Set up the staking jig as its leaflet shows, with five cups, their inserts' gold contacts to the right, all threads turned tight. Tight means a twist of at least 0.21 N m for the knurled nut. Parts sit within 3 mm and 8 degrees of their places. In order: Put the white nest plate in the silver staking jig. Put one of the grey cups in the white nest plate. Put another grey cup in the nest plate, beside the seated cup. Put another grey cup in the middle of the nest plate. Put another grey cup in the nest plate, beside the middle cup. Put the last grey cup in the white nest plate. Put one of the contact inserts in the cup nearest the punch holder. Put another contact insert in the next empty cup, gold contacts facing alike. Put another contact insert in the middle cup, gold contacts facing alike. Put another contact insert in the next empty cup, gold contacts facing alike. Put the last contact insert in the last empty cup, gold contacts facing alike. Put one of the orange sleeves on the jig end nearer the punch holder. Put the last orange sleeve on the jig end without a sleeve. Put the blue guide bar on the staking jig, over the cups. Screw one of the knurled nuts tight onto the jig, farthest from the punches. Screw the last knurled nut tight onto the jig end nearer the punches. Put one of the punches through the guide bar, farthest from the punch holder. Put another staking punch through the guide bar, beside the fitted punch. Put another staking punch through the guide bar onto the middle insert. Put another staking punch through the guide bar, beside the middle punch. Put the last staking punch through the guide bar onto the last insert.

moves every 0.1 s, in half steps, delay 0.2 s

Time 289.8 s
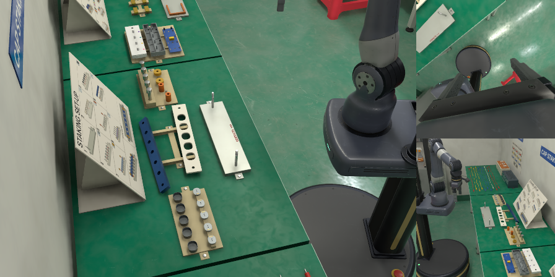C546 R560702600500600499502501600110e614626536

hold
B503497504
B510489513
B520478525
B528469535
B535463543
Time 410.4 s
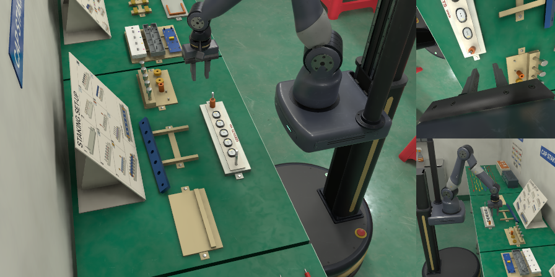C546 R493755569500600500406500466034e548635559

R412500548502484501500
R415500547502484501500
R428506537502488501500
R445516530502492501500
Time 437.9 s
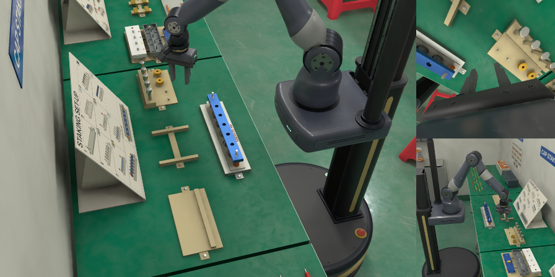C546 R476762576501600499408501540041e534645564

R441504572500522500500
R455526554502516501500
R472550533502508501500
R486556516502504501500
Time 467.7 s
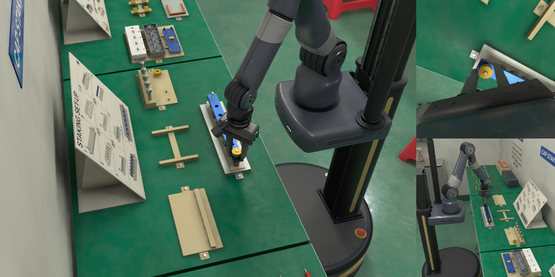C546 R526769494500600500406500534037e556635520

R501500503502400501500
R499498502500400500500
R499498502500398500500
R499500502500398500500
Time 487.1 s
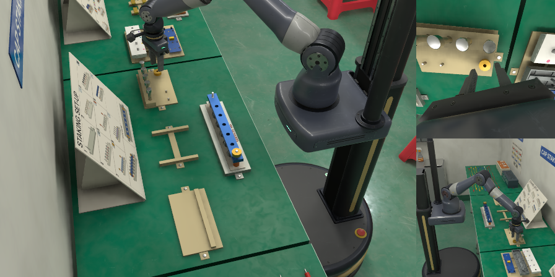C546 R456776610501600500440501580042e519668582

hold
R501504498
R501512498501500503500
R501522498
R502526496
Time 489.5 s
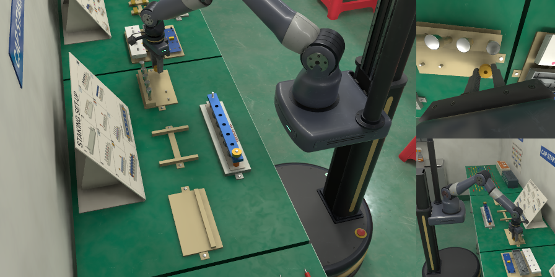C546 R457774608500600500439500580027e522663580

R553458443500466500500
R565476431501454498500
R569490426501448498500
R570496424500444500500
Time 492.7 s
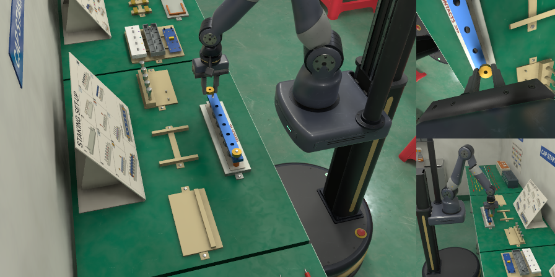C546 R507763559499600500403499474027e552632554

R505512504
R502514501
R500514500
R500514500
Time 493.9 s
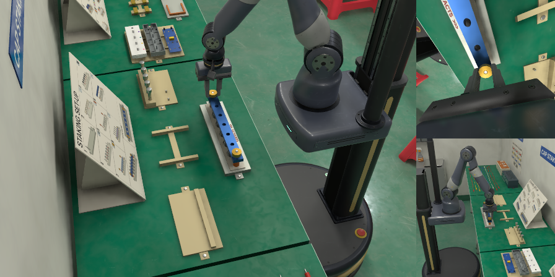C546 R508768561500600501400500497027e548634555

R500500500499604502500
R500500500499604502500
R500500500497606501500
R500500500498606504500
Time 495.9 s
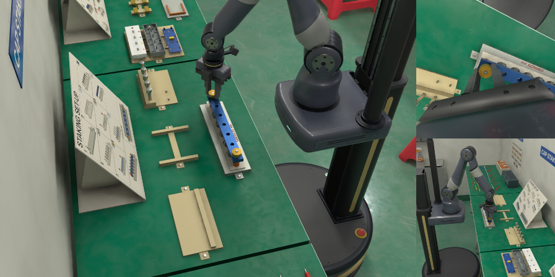C546 R508769561500600500567500425027e548635555

R500500500499568502500
R500500500499536502500
R500500500499514502500
hold
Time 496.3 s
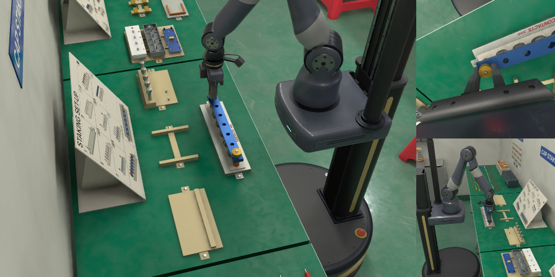C546 R508769561500600500512500401027e548635556

hold
R500500500500500500510
hold
hold
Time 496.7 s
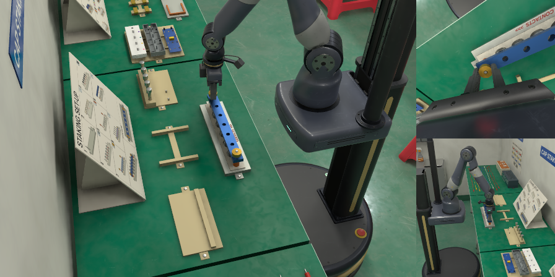C546 R508769561500600500508500400027e548635555

R502500501
R502500501500492500500
R502500501500456500500
R502500501500418500500
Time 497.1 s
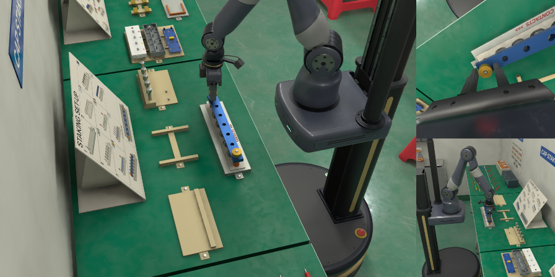C546 R508769561500600500509500400037e548635556

R500498500502404501500
R500498500502398501500
R502500501501398498500
R501500503501400498500
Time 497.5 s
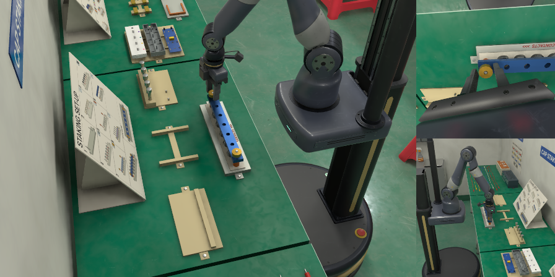C546 R508769561499600500564501424037e548635555

R500500500502400501500
R500500500502398501500
R500498500501400498500
R500498500501400498500
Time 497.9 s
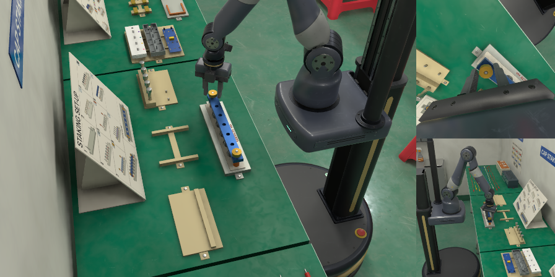C546 R508769561499600500600501491037e548635556

R502500501501398498500
R502500501502398501500
R502500501502398501500
R502500501501398498500
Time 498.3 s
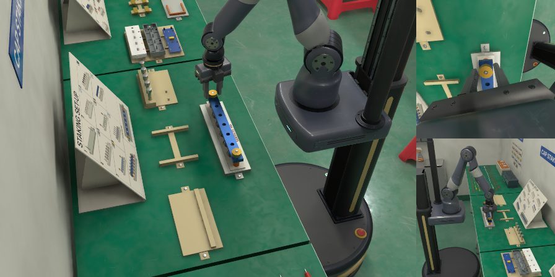C546 R508769561500600500578500563037e548635556

R500500500501400498500
R500498500502398501500
R500498500502398501500
R502500501501400498500
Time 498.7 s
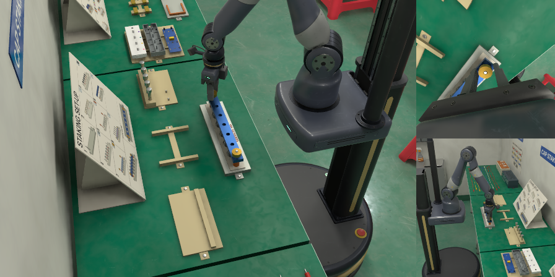C546 R508769561500600500511500599037e548635556

R502500501501400498500
R500500500503398499500
R500500500502398501500
R500500500500400500500
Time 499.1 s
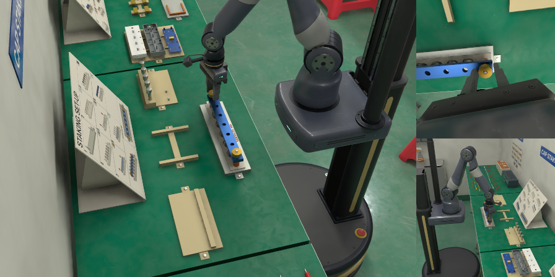C546 R508769561500600500439500579037e547635556

R502498501501398498500
R502498501503398499500
R500500500502398501500
R500500500500400500500
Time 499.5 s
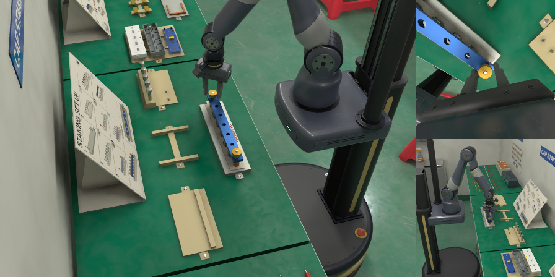C546 R508769561500600500401500513037e548635556

R502500501501400498500
R502498501502406501500
R500498500502434501500
R502500501500466500500
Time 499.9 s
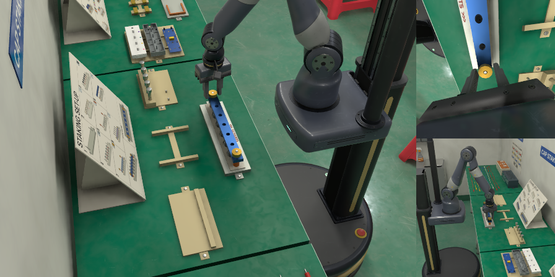C546 R508769561500600500419500441037e548635556

hold
R502500501500498500500
R500498500
R500498500500500500463
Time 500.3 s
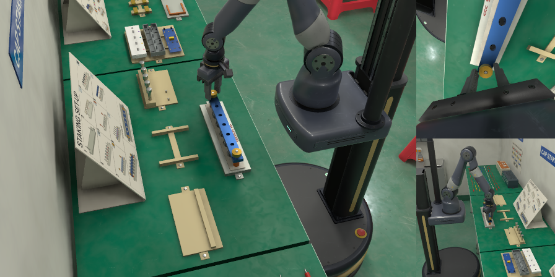C546 R508769561500600500436500423037e548635556

hold
hold
hold
hold
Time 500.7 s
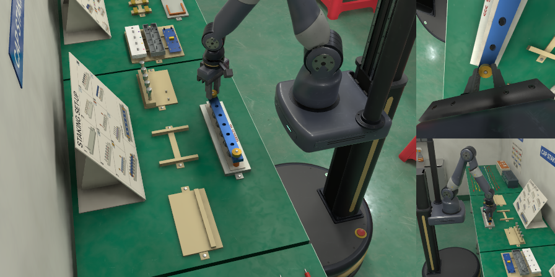C546 R508769561500600500436500423027e548635556

hold
R500500500500526500500
R500500500500570500500
R500500500499598502500
R500500500497606501500
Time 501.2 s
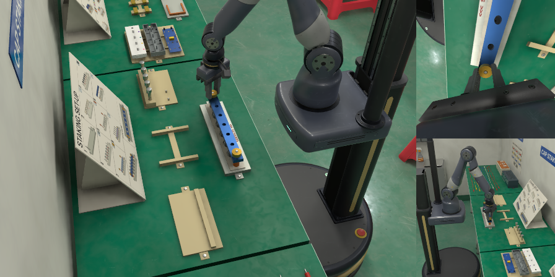C546 R508769561500600501419500442027e548635555

R500500500497608501500
R500500500499610502500
R500500500499610502500
R500500500498610504500
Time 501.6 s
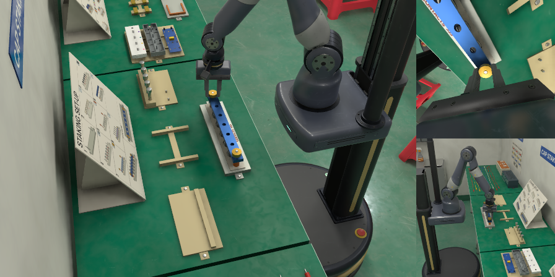C546 R508769561500600501402500520027e547635555

R500500500498608504500
R500500500498610504500
R500500500499610502500
R500500500499608502500
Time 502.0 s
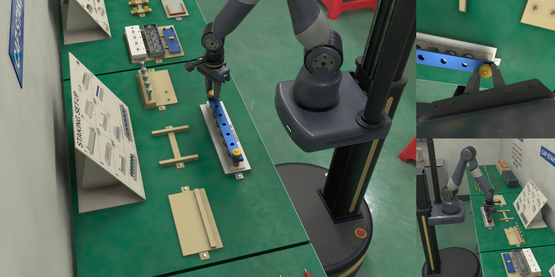C546 R508769561500600501449499586027e547635555

R500500500499610502500
R500500500497610503500
R500500500498608504500
R499500502499608502500
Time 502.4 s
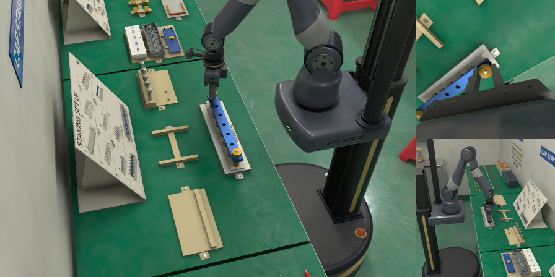C546 R508769561500600500529500596027e547635556

R499500502497608501500
R499500502497608501500
R499500502498608504500
R499500502498610504500
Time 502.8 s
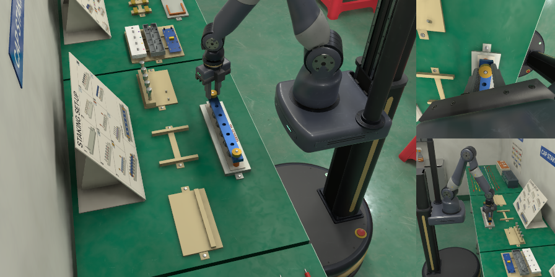C546 R508769561500600500590499543027e547635555

R499500502499610502500
R500500500499610502500
R500500500498608504500
R500500500498610504500
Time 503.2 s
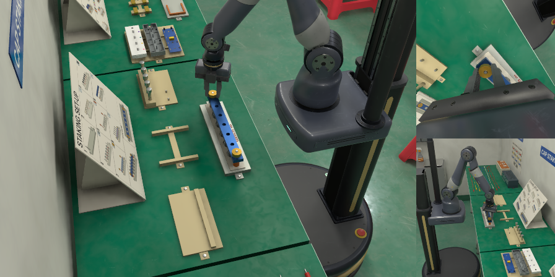C546 R508769561500600501592500462027e547635555

R501500503499608502500
R501500503499608502500
R502500501499588502500
R502500501499552502500
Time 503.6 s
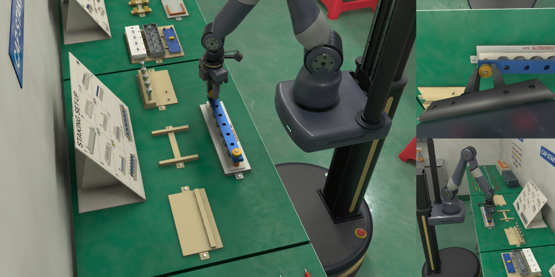C546 R508769561500600500534500406027e547635556

R502500501500522500500
hold
hold
hold
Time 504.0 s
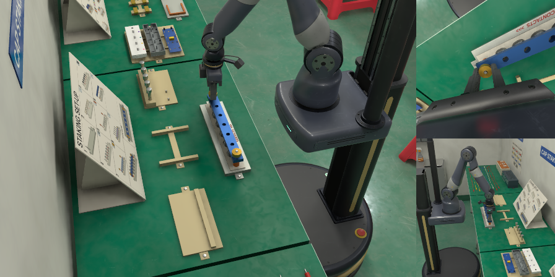C546 R508769561500600501509501400027e547635556

hold
R502500501500500500510
hold
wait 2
R500500500500476500500
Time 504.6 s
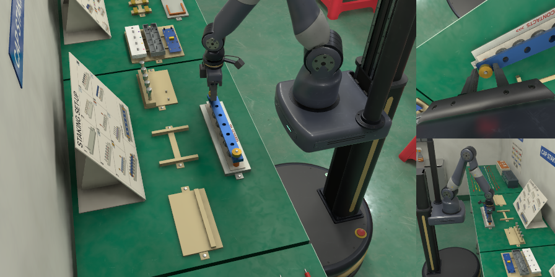C546 R508769561500600500509501400037e547635556

R500498500500436500500
R500498500500408500500
R500500500502398501500
R500500500502398501500
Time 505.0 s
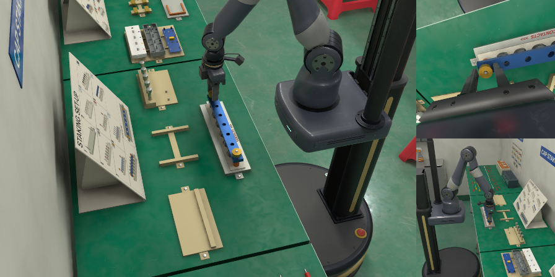C546 R508769561500600500549500413037e547635556

R502500501501400498500
R501498503501400498500
R500500500500398500500
R500500500502400501500
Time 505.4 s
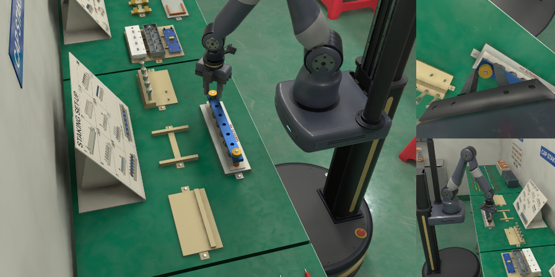C546 R508769561500600500596500472037e547635556

R502500501503400499500
R502498501501398498500
R500498500501398498500
R500500500502400501500
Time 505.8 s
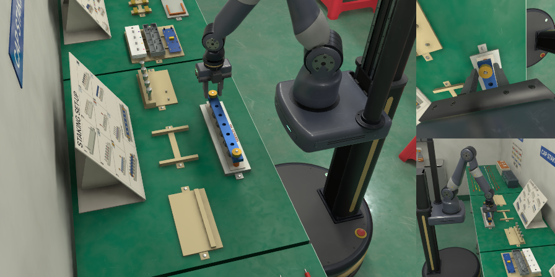C546 R508769561500600500588500548037e547635556

R500500500500400500500
R502500501501398498500
R502500501503400499500
R502498501502400501500
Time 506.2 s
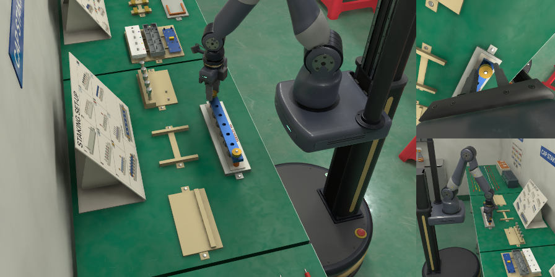C546 R508769561500600500529500596037e547635556

R500498500500400500500
R500500500501400498500
R500500500503400499500
R502500501502398501500
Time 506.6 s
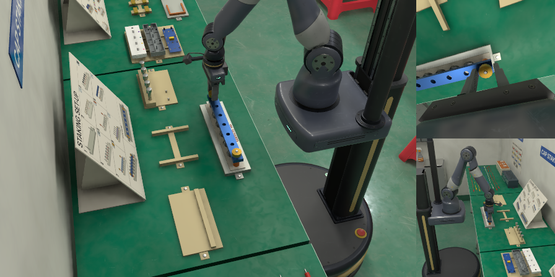C546 R508769561500600500455500589037e547635556

R502500501500398500500
R500498500501398498500
R500498500503400499500
R502500501502400501500
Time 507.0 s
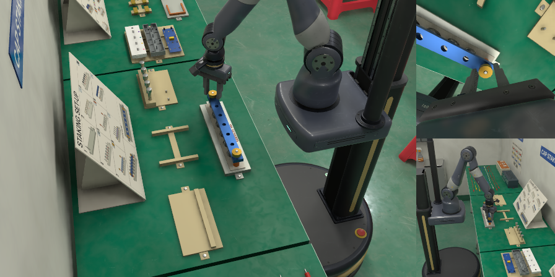C546 R508769561500600500405500531037e547635556

R502500501500400500500
R500500500501400498500
R500500500503398499500
R502500501502416501500
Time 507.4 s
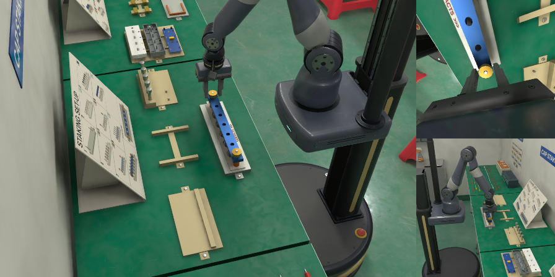C546 R508769561500600500410500457037e547635556

R502498501500450500500
R500498500500478500500
hold
R502500501
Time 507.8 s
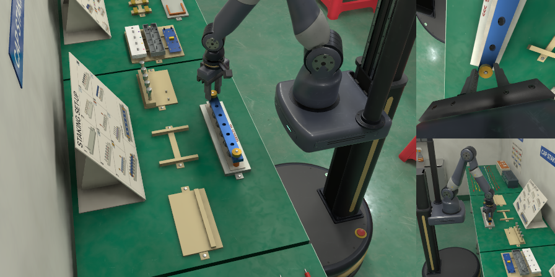C546 R508769561500600500436500423037e547635556

R502500501500502500463
hold
hold
hold
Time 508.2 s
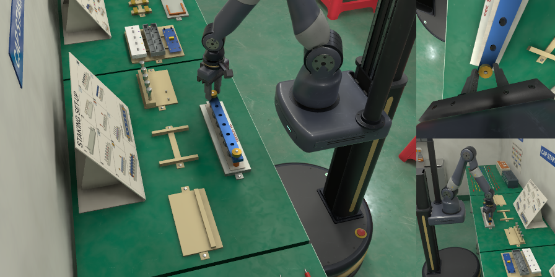C546 R508769561500600501436500423028e547635556

R500500500500506500500
R500500500499542502500
R500500500497582501500
R500500500497598501500
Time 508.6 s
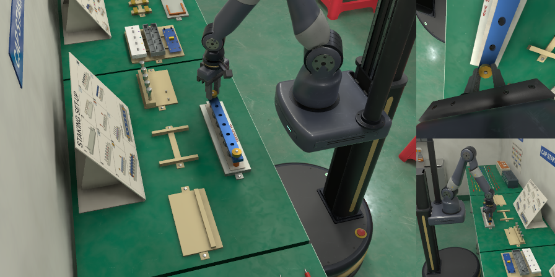C546 R508769561500600501426500433027e547635555

R500500500497600501500
R500500500497600501500
R500500500499602502500
R500500500499600502500
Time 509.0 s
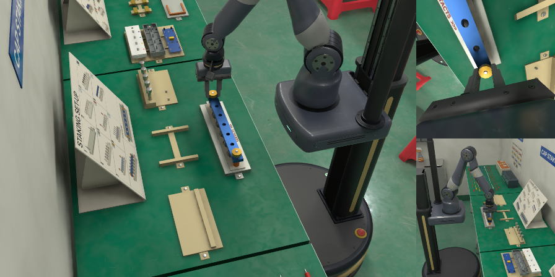C546 R508769561500600501400500502027e547635556

R500500500498602504500
R500500500498602504500
R500500500499604502500
R500500500499602502500
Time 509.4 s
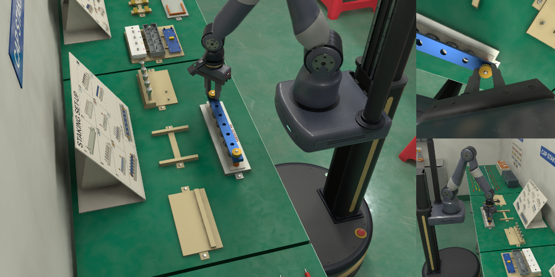C546 R508769561500600501430500571027e547635556

R500500500499602502500
R500500500497600501500
R500500500498602504500
R500500500498600504500
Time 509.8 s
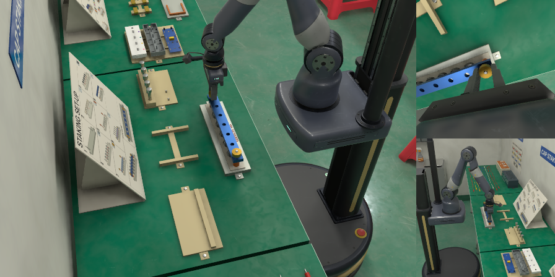C546 R508769561500600501500499600027e547635556

R500500500497600501500
R500500500497600501500
R500500500497600501500
R500500500497600501500
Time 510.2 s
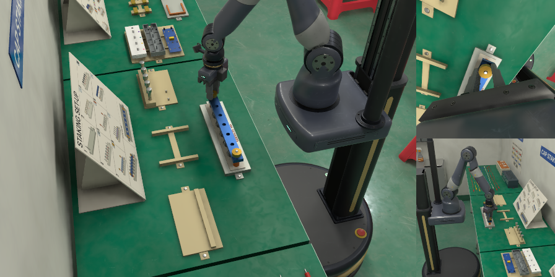C546 R508769561500600501570499571027e547635555

R500500500498602504500
R500500500498602504500
R500500500498600504500
R500500500498604504500
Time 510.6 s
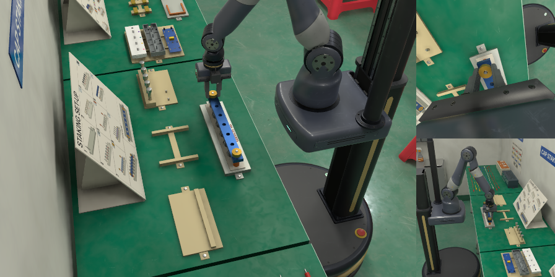C546 R508769561500600501600500503027e547635555

R500500500499602502500
R500500500499602502500
R500500500498600504500
R500500500498602504500
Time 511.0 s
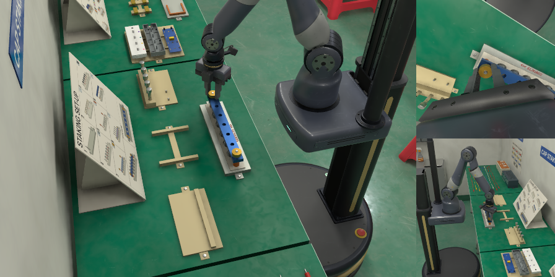C546 R508769561500600501573500432027e547635555

R500500500499594502500
R500498500499566502500
R500498500499532502500
R500498500499512502500
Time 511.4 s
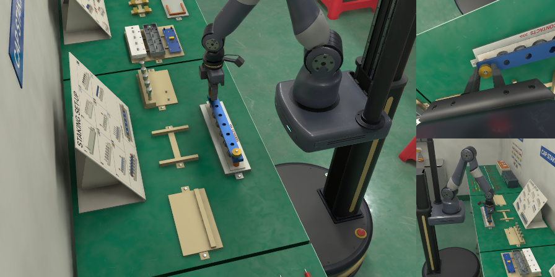C546 R508769561500600501516501401027e547635555

hold
hold
R500498500500500500510
hold
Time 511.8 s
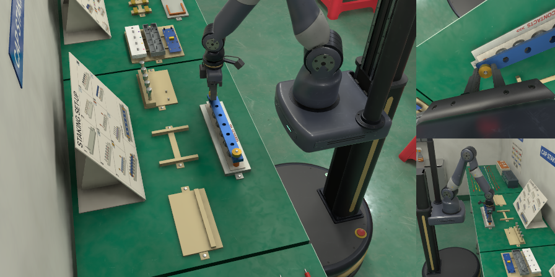C546 R508769561500600501510501401028e547635556

R502500501
hold
R502500501500478500500
R500500500500436500500
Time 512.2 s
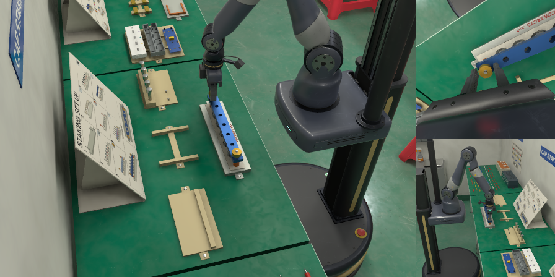C546 R508769561500600501510501401037e547635556

R500500500500408500500
R502498501500400500500
R502498501501400498500
R500500500503398499500
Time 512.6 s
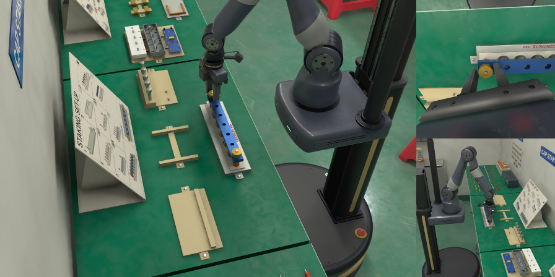C546 R508769561499600500565500424037e547635556

R500500500502400501500
R502500501500400500500
R502500501501400498500
R500500500503400499500
